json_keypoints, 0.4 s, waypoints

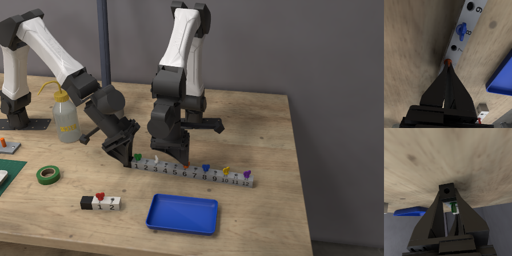R 279 94 20, 15 59 -79, -97 25 0, 25. L 320 270 43, 1 0 -100, 99 -13 1, 2. Camera 1117 256 710, -82 3 -57, 3 100 1
{"right": {"points": [260.3, 22.5, 114.5, 300.4, 88.2, 19.7, 257.1, 99.2, 19.6]}, "left": {"points": [318.4, 270.5, 162.8, 330.7, 268.8, 42.9, 308.4, 271.6, 42.7]}}

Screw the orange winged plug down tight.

{"right": {"points": [260.5, 22.5, 114.5, 305.7, 86.9, 19.7, 251.9, 100.6, 19.6]}, "left": {"points": [318.6, 270.6, 163.6, 342.5, 267.4, 43.9, 297.7, 273.5, 43.4]}}
